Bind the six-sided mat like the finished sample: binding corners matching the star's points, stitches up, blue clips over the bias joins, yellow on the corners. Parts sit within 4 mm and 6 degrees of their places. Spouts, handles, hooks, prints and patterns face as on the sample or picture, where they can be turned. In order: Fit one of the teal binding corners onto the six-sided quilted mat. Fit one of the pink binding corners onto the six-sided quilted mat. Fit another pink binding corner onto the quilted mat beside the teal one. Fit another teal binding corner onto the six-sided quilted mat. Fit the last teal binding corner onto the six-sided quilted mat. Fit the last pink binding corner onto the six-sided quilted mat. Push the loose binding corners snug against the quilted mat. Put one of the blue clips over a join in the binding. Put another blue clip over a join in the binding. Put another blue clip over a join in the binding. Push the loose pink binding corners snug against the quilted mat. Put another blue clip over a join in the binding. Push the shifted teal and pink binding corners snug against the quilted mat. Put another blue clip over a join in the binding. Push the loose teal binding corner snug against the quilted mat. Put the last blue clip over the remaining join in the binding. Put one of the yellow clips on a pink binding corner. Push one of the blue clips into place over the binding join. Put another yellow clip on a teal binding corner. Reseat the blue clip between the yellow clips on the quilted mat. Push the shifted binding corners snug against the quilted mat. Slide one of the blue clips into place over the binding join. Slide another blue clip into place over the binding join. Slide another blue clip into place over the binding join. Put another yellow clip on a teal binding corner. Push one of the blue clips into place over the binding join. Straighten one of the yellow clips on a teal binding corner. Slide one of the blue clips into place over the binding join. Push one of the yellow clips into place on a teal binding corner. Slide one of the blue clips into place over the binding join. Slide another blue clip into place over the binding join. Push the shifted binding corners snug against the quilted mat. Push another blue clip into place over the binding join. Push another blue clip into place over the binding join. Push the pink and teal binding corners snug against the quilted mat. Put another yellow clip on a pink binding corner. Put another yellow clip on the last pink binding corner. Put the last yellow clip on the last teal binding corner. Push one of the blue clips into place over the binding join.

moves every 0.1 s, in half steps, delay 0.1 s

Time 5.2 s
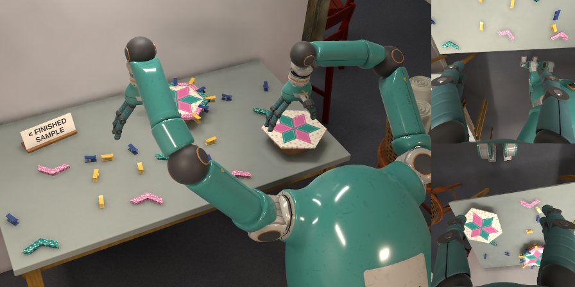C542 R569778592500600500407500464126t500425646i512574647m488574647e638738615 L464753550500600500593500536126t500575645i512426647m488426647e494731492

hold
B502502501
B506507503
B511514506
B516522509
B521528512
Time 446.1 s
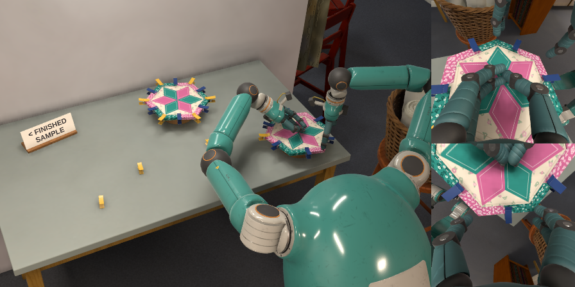C542 R608818625502600509532491594100t500440646i512558647m488558647e681756615 L588821635583556496503489401000t500507644i512497646m488498643e514804569

R495502482507500496500t500506500i500495500m500495500
R494504485507500496500t500506500i500495500m500495500
R496510493t500507500i500497500m500497500
R499516498t500499500i500496500m500496500
R500512500500500500500t500509501i500488500m500488500
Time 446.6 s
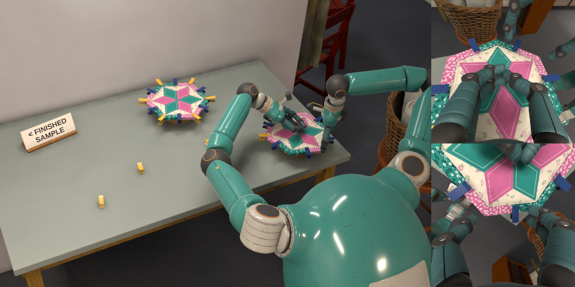C542 R607820622505599513532486594084t500448646i512549647m488549647e679756616 L588822635583556496503489401000t500507644i512497646m488499643e514804569

Rt500503500i500499500m500499500
Rt500508500i500495500m500495500
Rt500500499i500505500m500505500 Lm500496503
hold
R499502503
hold
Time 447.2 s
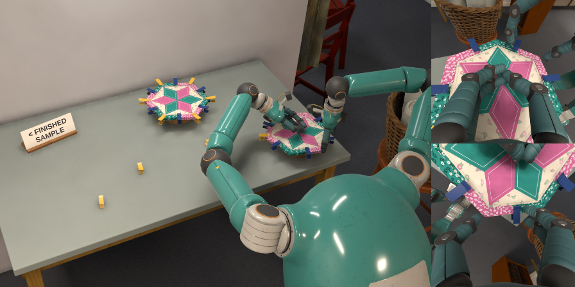C542 R607820622505599514532486594078t500452645i512547647m488547647e679756616 L588822635583556496503489401000t500507644i512497646m488499643e514804569

Rt500499500
R499502503
R499508503
R498514501
R498516501
R498514501
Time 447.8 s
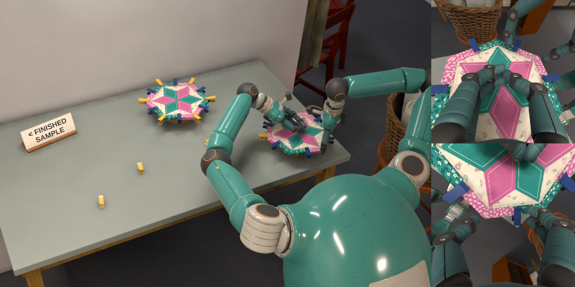C542 R607822622504599514532486594080t500451646i512548647m488548647e679757617 L588822635583556496503489401000t500507644i512497646m488499643e514804569

R500510500
hold
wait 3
R499500503t500505500i500495500m500495500 Lt500498500
hold
Lm500497503
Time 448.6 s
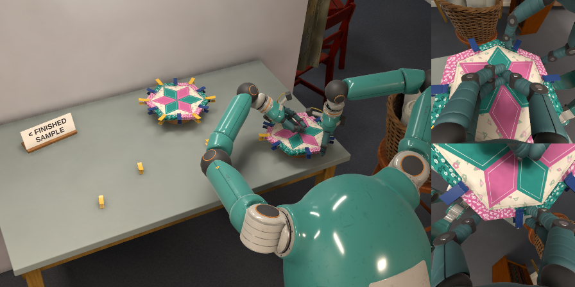C542 R607823621505599514532486594074t500454646i512545647m488545647e679757617 L588822635583556496503489401000t500507645i512497646m488499643e514804569

Rt500499500i500500499m500499500
Rt500506500i500495500m500495500 Lt500499499
Rt500517498i500487499m500487499
Rt500528495i500479498m500479497
Rt500524496i500483498m500483498
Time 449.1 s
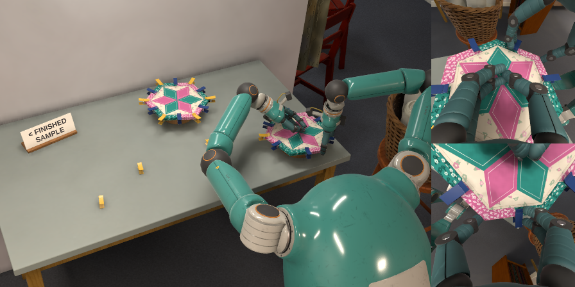C542 R607823621505599514532486594063t500458645i512539646m488538646e679757617 L588821635583556496503489401000t500507644i512497646m488499643e514804569

R497500504t500499500i500502500m500504500
Ri500508501m500511501
R497504506i500510501m500513501
Rt500498500i500505500m500505500
Ri500501500
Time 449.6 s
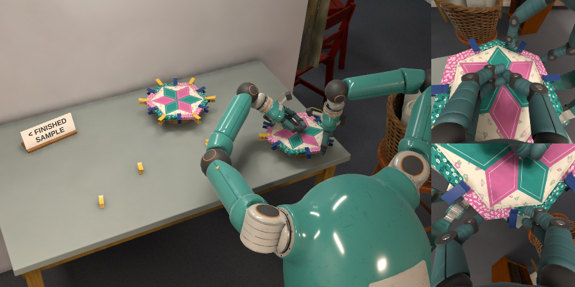C542 R607823621504599514532486594069t500456645i512542647m488542646e679757617 L588821635583556496503489401000t500507644i512497646m488499643e514804569

Ri500499500m500498500
Rt500501500
Rt500502501 Lm500496503
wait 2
Rt500492500i500509500m500509500
Rt500490500m500510500
Rt500489499
Rt500496500
Rt500500499
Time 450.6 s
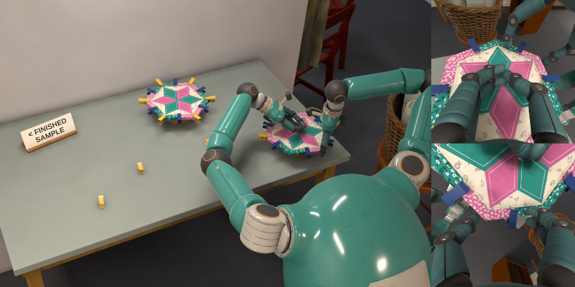C542 R607823621504599514532486594084t500448646i512549647m488549647e679757617 L588821635583556496503489401000t500507644i512497646m488499643e514804569

Rt500502500
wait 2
R498494501
R498482501
R499472503500496500500
R502468504497488499500
R505476504496476497500
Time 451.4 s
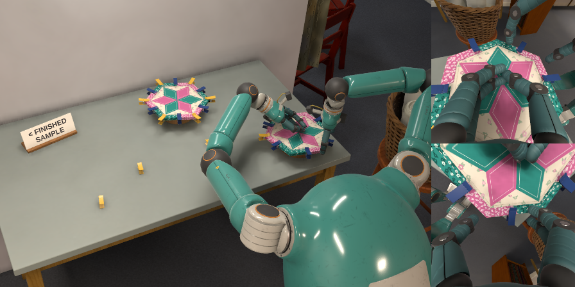C542 R607820621504599514531486594085t500448646i512550647m488550647e679756616 L588821635583556496503489401000t500507644i512497646m488499643e514804569

R507488505495462496500
R508498507495454496500e512498493
R510502506494452497500
R510502506494452497500
R510502506494450497500
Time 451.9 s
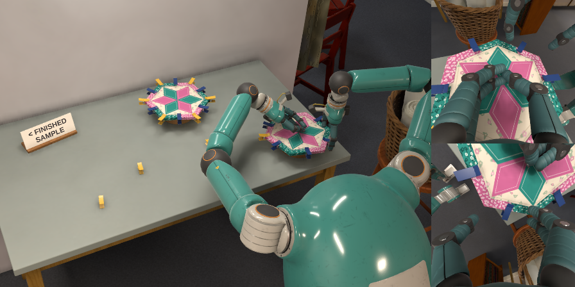C542 R609816622503599511497489599085t500448646i512550647m488550647e682756615 L588821635583556496503489401000t500507644i512497646m488499643e514804569

R508500507494450497500
R508500507494450497500
R510500506495450496500
R510502506496450497500
R510502506495452498500
